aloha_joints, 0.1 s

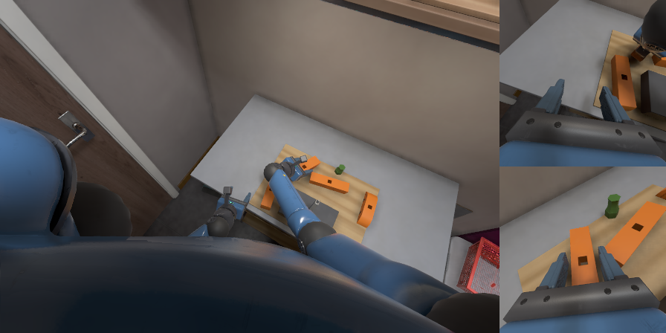R joints -33 20 48 -60 -67 -78, 579 -107 46, 59 -57 -57, -70 -72 0, 57. L joints -32 -34 110 140 34 53, 363 134 86, 79 -6 -61, -8 -100 0, 67. Torso joints 753. Base. Camera 91 17 899, 44 12 -89, 26 -96 0
[-0.562, -0.594, 1.922, 2.436, 0.598, 0.923, 0.71, -0.572, 0.346, 0.834, -1.049, -1.174, -1.360, 0.61, 0.753, 0.000, 0.000, 0.000]

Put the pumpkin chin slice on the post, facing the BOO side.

[-0.562, -0.594, 1.922, 2.436, 0.599, 0.923, 0.71, -0.572, 0.347, 0.833, -1.049, -1.173, -1.358, 0.18, 0.753, 0.000, 0.000, 0.000]
